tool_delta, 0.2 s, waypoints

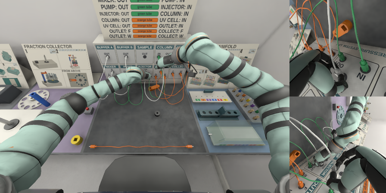R 90 293 429, 8 70 71, -99 11 0, 4, tips 17 25 91, 18 46 92, 5 38 52. L 2 426 552, -13 31 94, -90 -43 1, 3, tips 16 -27 91, 16 -48 91, 6 -37 53. Base. Head 0 46. Camera 1392, 0 78 62, 100 0 0

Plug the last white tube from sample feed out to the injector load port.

R500499502500500500496t499507496i499493495m500500501 L498501507500500501497t501474482i505523482m500500501 B500500500
